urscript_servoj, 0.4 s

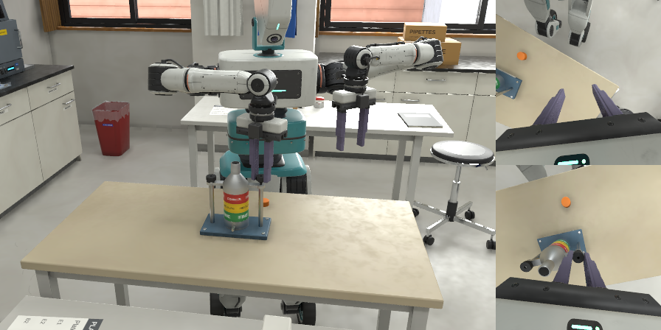R joints 104 20 -93 83 -77 93 -82, 492 -67 169, 0 0 -100, 57 82 0, 27. L joints 125 55 -105 124 114 -92 91, 349 220 203, 0 0 -100, -42 91 0, 69. Torso joints 315. Base. Camera 1684 -201 693, -92 8 -38, 8 100 0
servoj([1.8086, 0.3404, -1.6292, 1.4470, -1.3480, 1.6210, -1.4312]) # right
rq_move(202) # right
servoj([2.1787, 0.9681, -1.8243, 2.1577, 1.9893, -1.6015, 1.5832]) # left
rq_move(118) # left
set_torso([0.315])
set_base([0.000, 0.000, 0.0000])

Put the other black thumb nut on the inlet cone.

servoj([1.7970, 0.3427, -1.6349, 1.4530, -1.3574, 1.6089, -1.4291]) # right
rq_move(229) # right
